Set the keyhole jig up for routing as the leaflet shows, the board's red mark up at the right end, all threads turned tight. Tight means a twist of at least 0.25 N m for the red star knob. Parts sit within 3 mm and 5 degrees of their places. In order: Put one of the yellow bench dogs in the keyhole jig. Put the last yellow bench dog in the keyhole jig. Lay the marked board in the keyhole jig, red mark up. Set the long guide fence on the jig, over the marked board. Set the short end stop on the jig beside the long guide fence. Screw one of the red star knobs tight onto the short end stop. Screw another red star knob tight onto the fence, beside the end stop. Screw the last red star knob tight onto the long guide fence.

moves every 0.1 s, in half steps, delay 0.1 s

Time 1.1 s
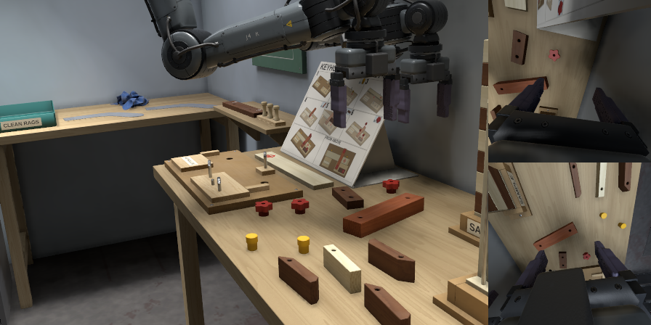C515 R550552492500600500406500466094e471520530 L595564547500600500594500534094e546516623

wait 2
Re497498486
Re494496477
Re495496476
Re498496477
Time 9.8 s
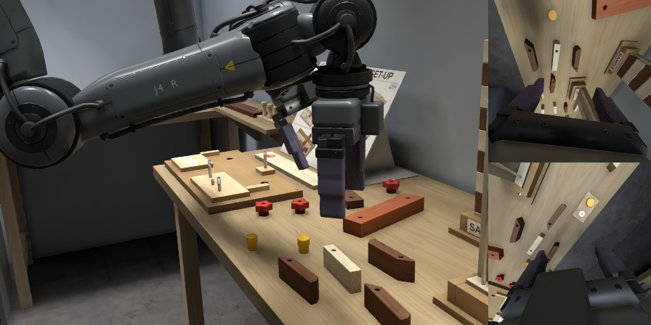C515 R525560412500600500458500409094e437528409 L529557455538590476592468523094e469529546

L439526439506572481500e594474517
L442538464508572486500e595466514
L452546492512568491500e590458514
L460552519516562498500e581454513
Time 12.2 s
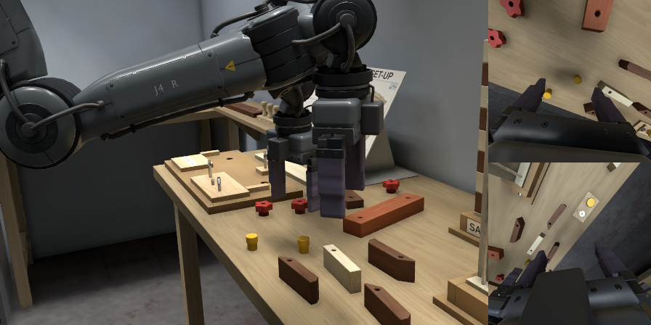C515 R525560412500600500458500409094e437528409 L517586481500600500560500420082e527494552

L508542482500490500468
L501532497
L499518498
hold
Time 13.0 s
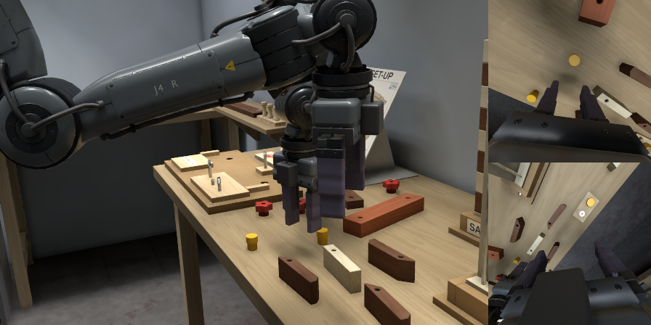C515 R525560412500600500458500409094e437528409 L519594477500600500565500424042e526499546

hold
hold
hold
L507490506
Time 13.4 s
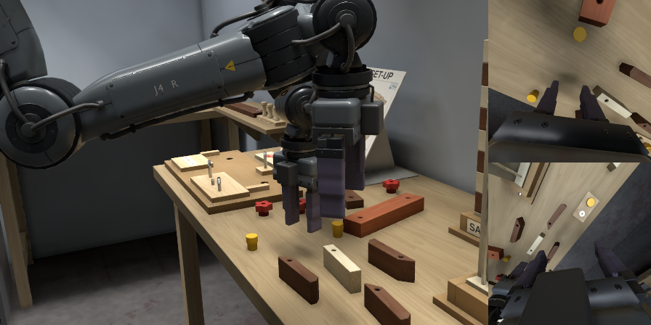C515 R525560412500600500458500409094e437528409 L519594477500600500565500424042e526499546

L513484512
L519490517
L520502518
L513508512
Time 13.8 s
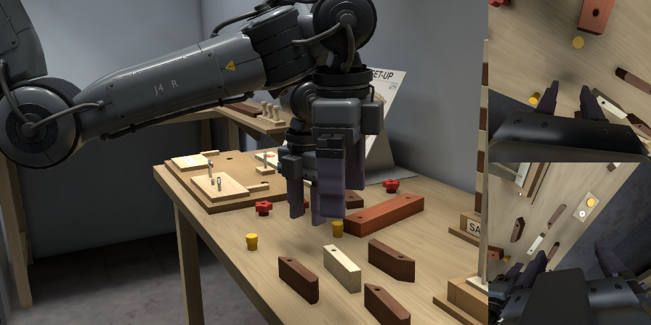C515 R525560412500600500458500409094e437528409 L522592480500600500565500424042e526497548

L506510504
hold
L500504500
hold
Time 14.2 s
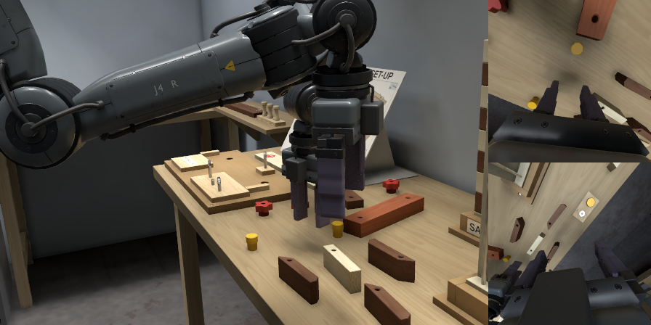C515 R525560412500600500458500409094e437528409 L523594481500600500565500424042e526497549

hold
hold
L513500512
L529502526
L544504537
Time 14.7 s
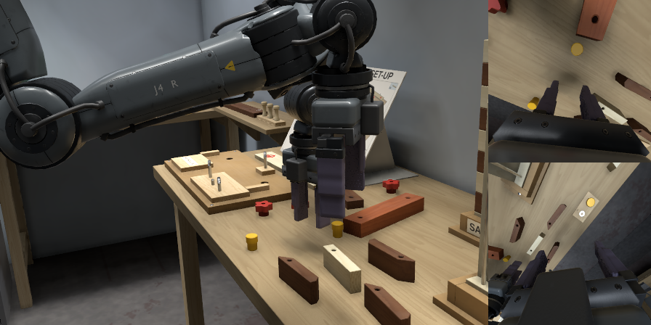C515 R525560412500600500458500409094e437528409 L524594481500600500565500424042e526497550

L549508542
L546518538
L537530531
L521532516
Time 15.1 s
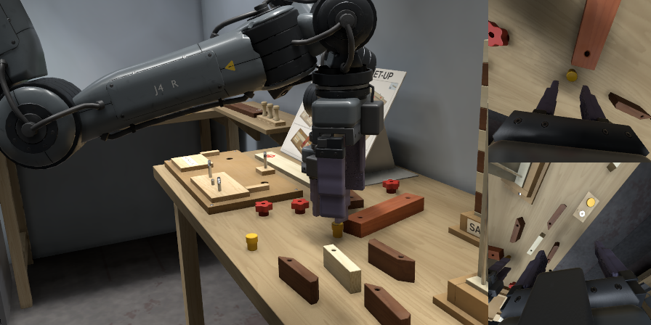C515 R525560412500600500458500409094e437528409 L534596490500600500565500424042e526493556

L507524506
L500514500
L498508501
hold
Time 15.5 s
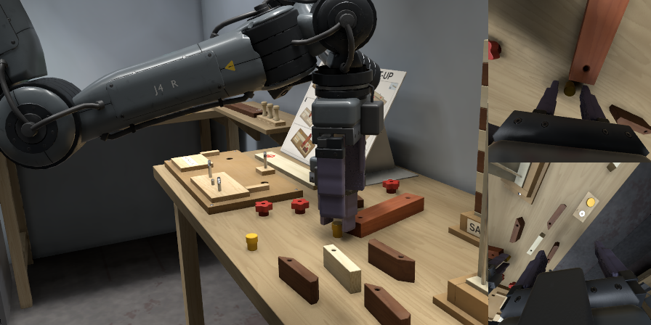C515 R525560412500600500458500409094e437528409 L537602492500600500565500424042e525495555

hold
L500500500499500498460
L500500500499500498460
L500500500500500500460
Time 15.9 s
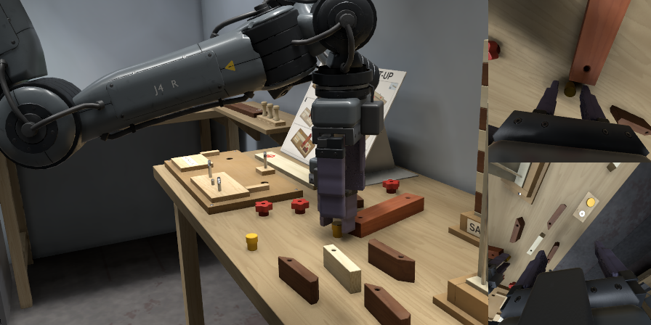C515 R525560412500600500458500409094e437528409 L537602492500600500565500424042e525495556

hold
L501500497500500500461
hold
hold
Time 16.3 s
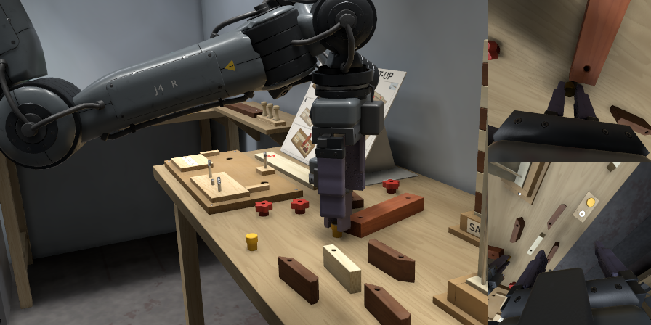C515 R525560412500600500458500409094e437528409 L537602492500600500565500424021e525495556

hold
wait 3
L499482503
L498462507500498500500
L491450527500494500500
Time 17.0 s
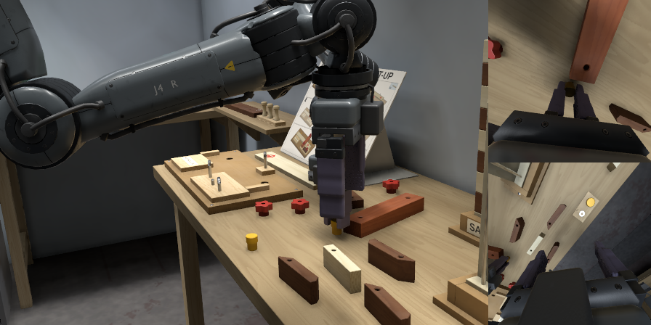C515 R525560412500600500458500409094e437528409 L536600492501600500565500424021e525494556

L479450553501490502500
L465468583501484502500
L456486606500478500500
L450496619500474500500
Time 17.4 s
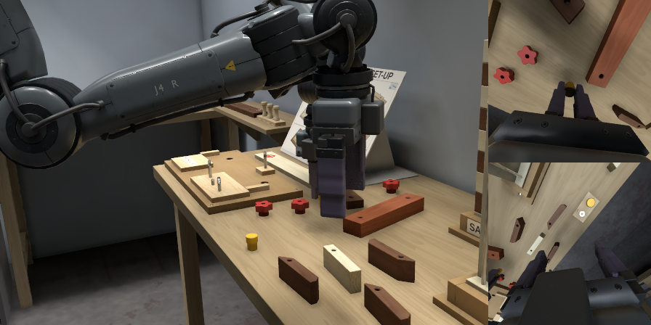C515 R525560412500600500458500409094e437528409 L531591506500600500572500431021e522487568

L451498622498472501500
L451498622498472501500
L451498622500472500500
L451500622500472500500
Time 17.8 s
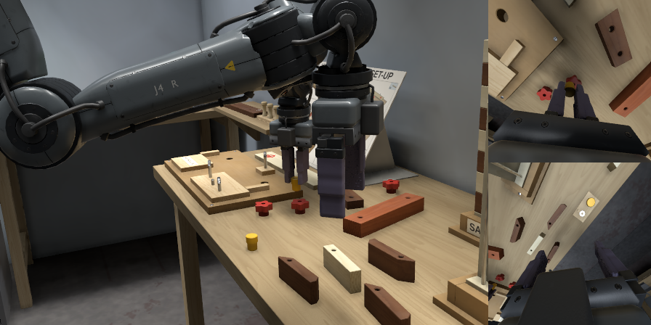C515 R525560412500600500458500409094e437528409 L520590533500600500585500447021e511473588

L451500622500474500500
L452500618500476500500
L456504608500480500500
L466516583500488500500
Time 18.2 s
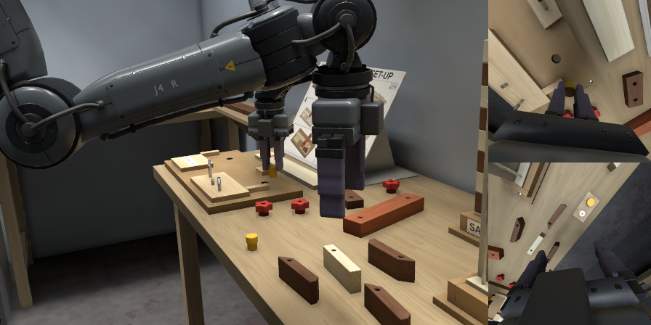C515 R525560412500600500458500409094e437528409 L509590559500600500594500465021e502457597

L478524555500494500500
L488524526
L498518507500498500500
L500510500
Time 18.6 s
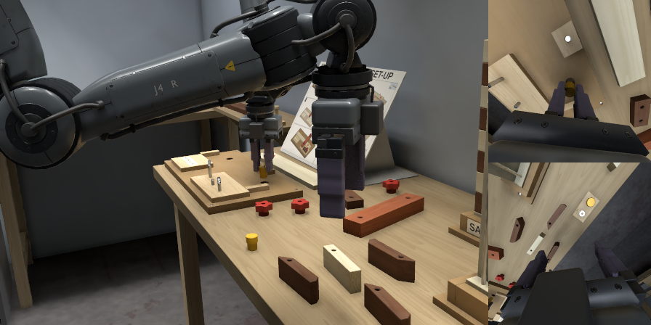C515 R525560412500600500458500409094e437528409 L505595570500600500595500469021e500455599

L500504500
L500502500
hold
hold
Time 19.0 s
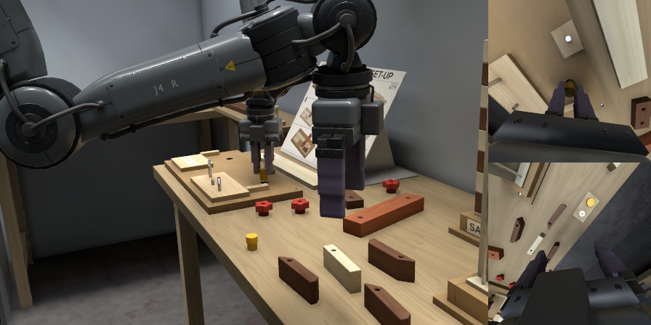C515 R525560412500600500458500409094e437528409 L505596570500600500595500470021e500456598

hold
L500502500500506500500
L500506500500514500500
L500508500500518500500
L500510500500520500500
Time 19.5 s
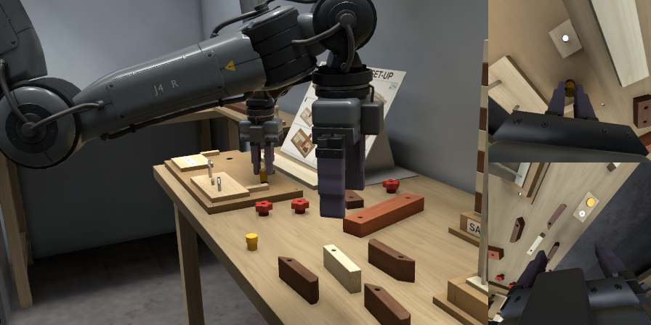C515 R525560412500600500458500409094e437528409 L505597570500600500594500465021e500457598

L500512500500522500500
L500512500500522500500
L497512499500518500500
L497512499500514500500
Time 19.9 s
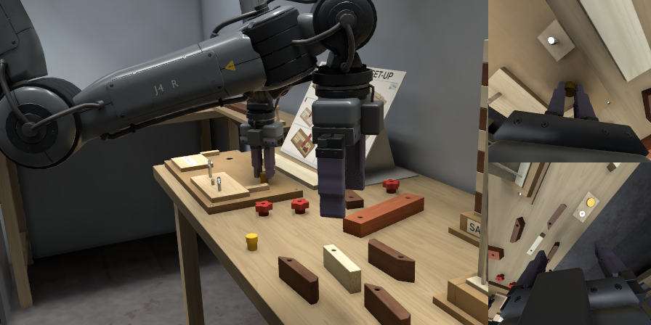C515 R525560412500600500458500409094e437528409 L506599570500600500587500450021e500459598

L497512499500508500500
L497512499
L497508499
hold
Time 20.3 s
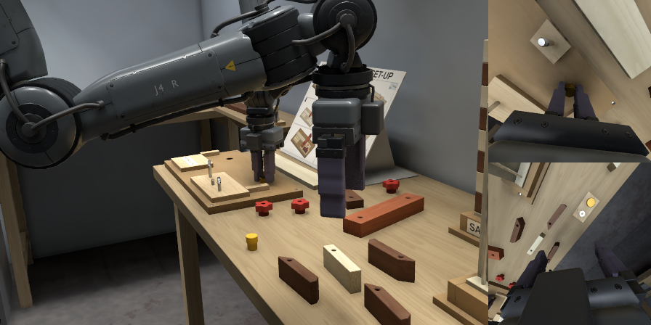C515 R525560412500600500458500409094e437528409 L506602570501600500583500445021e501461597

hold
L500500500
hold
hold
hold
L498500501500500500514
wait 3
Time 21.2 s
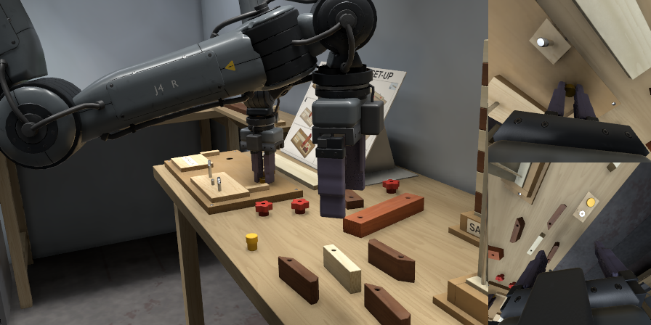C515 R525560412500600500458500409094e437528409 L506602570501600500583500445021e501461597

hold
L502500499
hold
hold
L499484498500500500507
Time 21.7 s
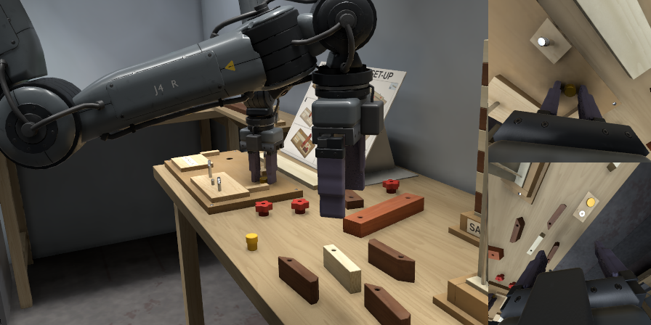C515 R525560412500600500458500409094e437528409 L505602570500600500583500445035e501461597

L499468492
L498460465
L492462431
L488472398498498501500
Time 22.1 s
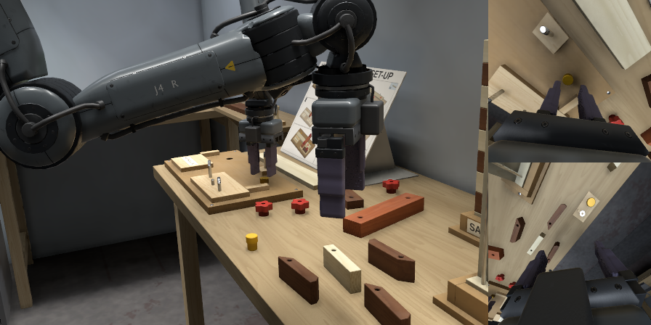C515 R525560413500600500458500409094e437528409 L505595564501600500583500445041e500457598

L487482379
L486490369500496500500
L485494367
L485494367500496500500
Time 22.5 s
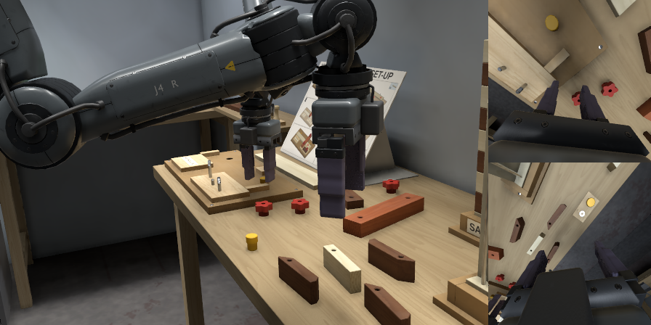C515 R525560412500600500458500409094e437528409 L502591538500600500585499447042e503466595

L486494369500496500500
L486494369500496500500e541598415
L486494369500496500500
L488498374
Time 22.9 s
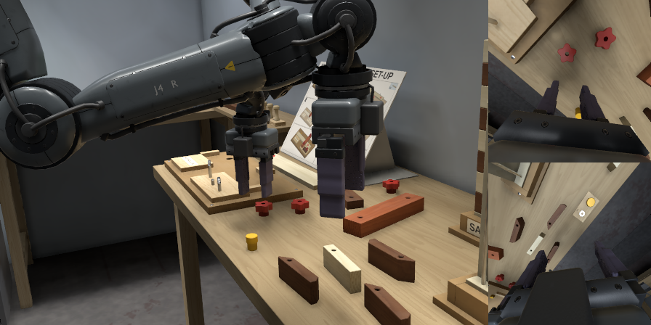C515 R525560412500600500458500409094e437528409 L499590509501600499586499449042e510486581

L485504384501498502500
L488512411
L494518438502498499500
L496520472
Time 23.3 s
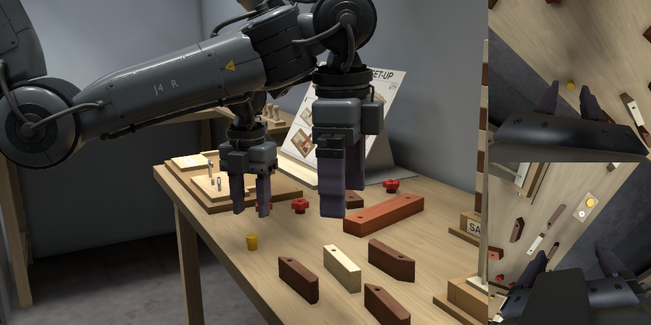C515 R525560412500600500458500409094e437528409 L496591486500600500587500450042e516503558

L498516490
L500510500
hold
L498502501
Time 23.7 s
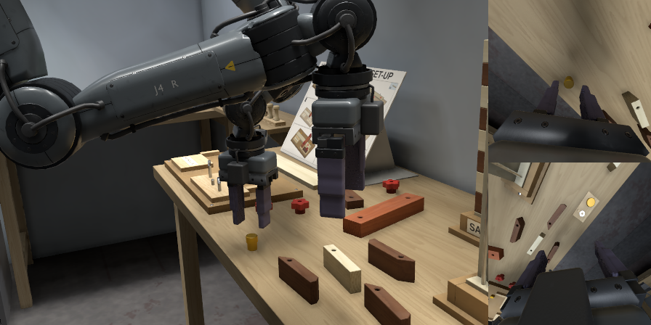C515 R525560412500600500458500409094e437528409 L496594483501600500587500451042e515507553

hold
hold
hold
L498518501
L498536501
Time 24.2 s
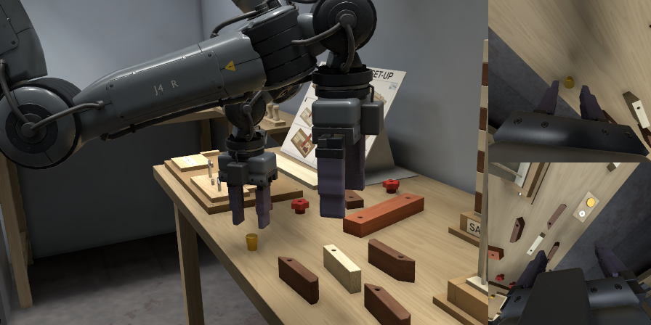C515 R525560412500600500458500409094e437528409 L496594484501600500587500451042e515507554

L498536501
L500526500498500501460
L500514500498500501460
L501508502500500500460
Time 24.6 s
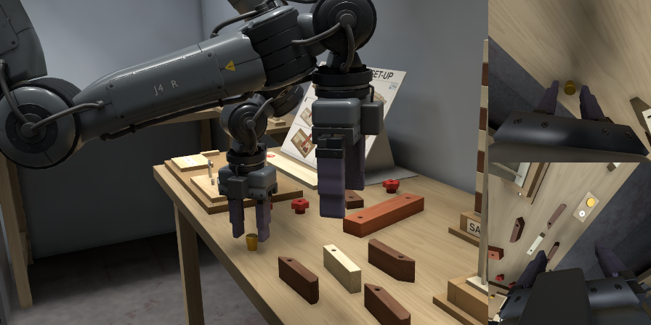C515 R525560412500600500458500409094e437528409 L496601484500600500587500450042e513508554

L500504500500500500463
hold
hold
hold
hold
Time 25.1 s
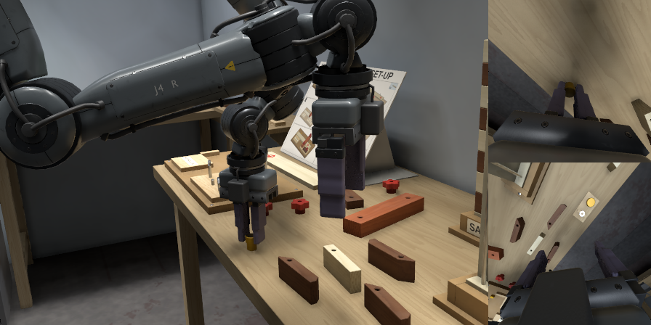C515 R525560412500600500458500409094e437528409 L496602484500600500587500450020e513508554

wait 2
L500482500
L500462504
L499448522500498500500
L497446544500494500500
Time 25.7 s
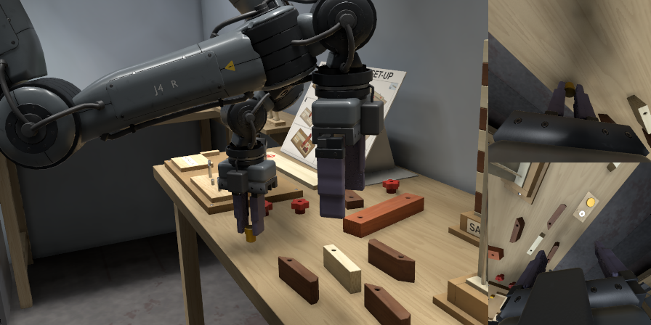C515 R525560412500600500458500409094e437528409 L495597485500600499587500451020e514507555

L495454572500492500500
L491466597500488500500
L488482617500484500500
L489492626500480500500
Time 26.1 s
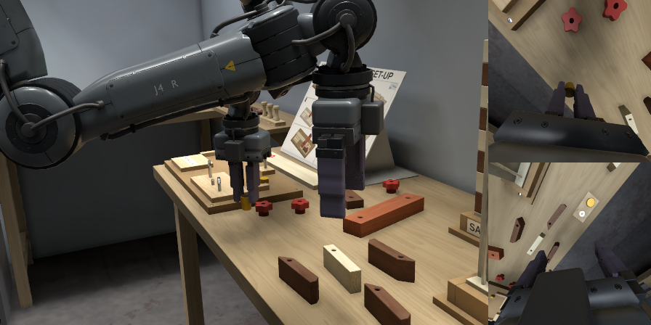C515 R525560412500600500458500409094e437528409 L494588502500600499591499458020e512497570

L488498630500478500500
L490498629500478500500
L490498629500478500500
L490500629500476500500
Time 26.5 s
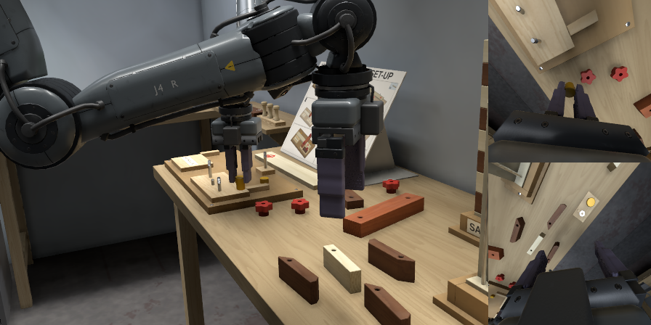C515 R525560412500600500458500409094e437528409 L491587531500600500596500473020e504474592

L490500629498476501500
L490500629497476499500
L490498629499476498500
L490500629500476500500
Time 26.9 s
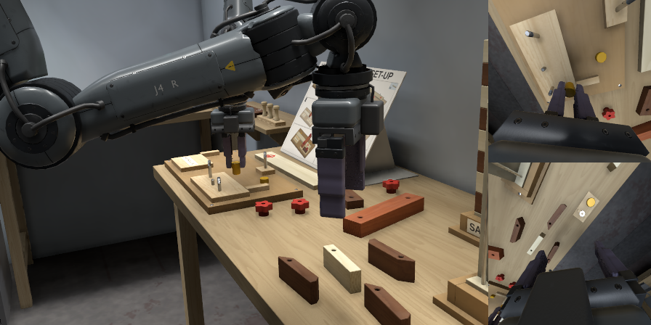C515 R525560412500600500458500409094e437528409 L489587560500600500600500491020e499453599

L490500629500476500500
L488500630500476500500
L488498630502478499500
L488498630502478499500e491492503
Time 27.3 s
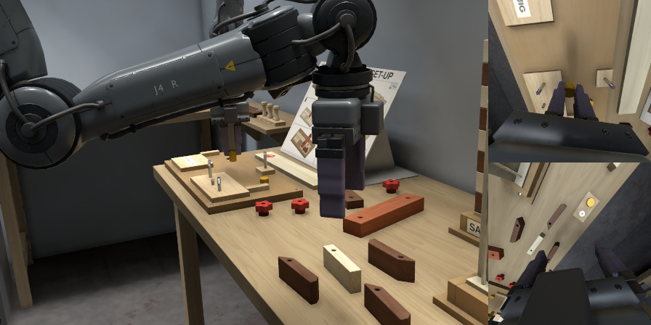C515 R525560412500600500458500409094e437528409 L486587588500600500600500509020e498443600

L488500630500480500500
L489504628500482500500
L489512621500486500500
L491520608500490500500
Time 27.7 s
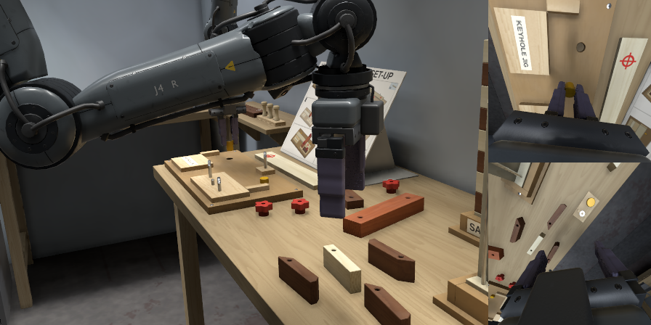C515 R525560412500600500458500409094e437528409 L484587617500600500597500524020e496444600

L492532577502494499500
L496538546502496499500
L499532520
L500520506
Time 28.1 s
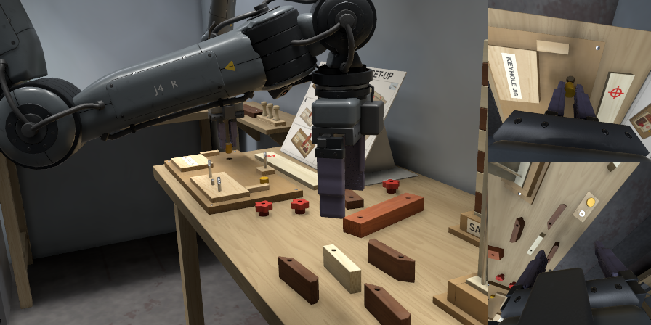C515 R525560412500600500458500409094e437528409 L483594632500600499596500528020e495455601

L501510502
hold
hold
L500500500
hold
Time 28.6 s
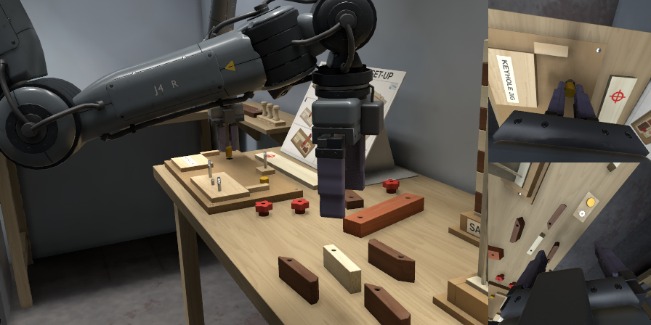C515 R525560412500600500458500409094e437528409 L483596632500600500596500528020e495458600

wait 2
L500502500500504500500
L501506502500514500500
L501510502500520500500
L500510500500520500500
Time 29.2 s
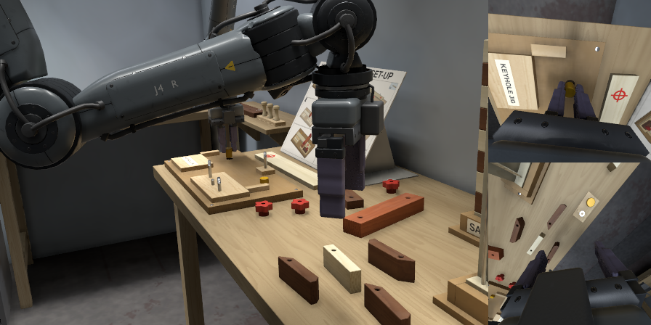C515 R525560412500600500458500409094e437528409 L483597632500600500598500521020e495459600

L499510498500520500500
L500512500500520500500
L499512498500518500500
L497512499500514500500
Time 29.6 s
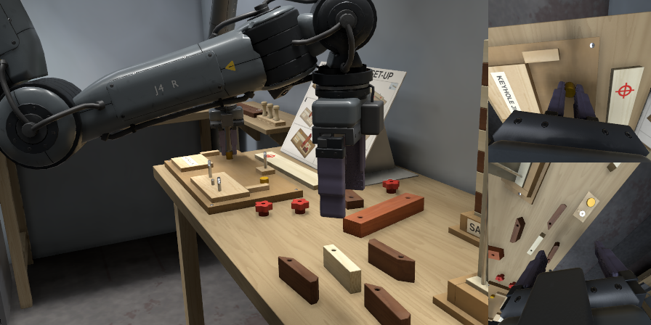C515 R525560412500600500458500409094e437528409 L483600632500600500600500506020e495462600

L499512498500510500500
L499512498
L499510498
hold
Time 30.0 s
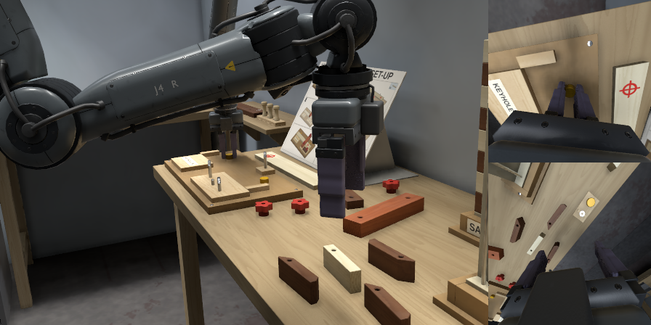C515 R525560412500600500458500409094e437528409 L483602632501600500600499500020e494464600

hold
L500500500
hold
hold
hold
L500500500500500500514
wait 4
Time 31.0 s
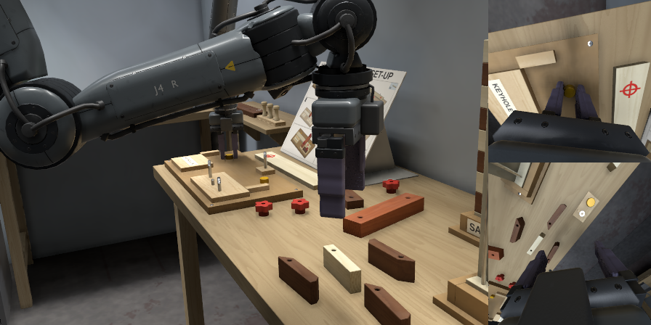C515 R525560412500600500458500409094e437528409 L483602632501600500600499500033e494464600

hold
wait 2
L499486498
L503470497500498500540
L528460494500492500540
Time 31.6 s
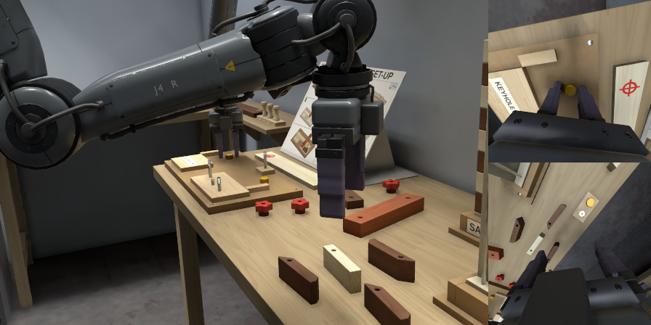C515 R525560412500600500458500409094e437528409 L483600632500600500600500500034e494463600

L555460486500484500540
L586470479500474500540
L606482474498466501540
L609494471498464501532
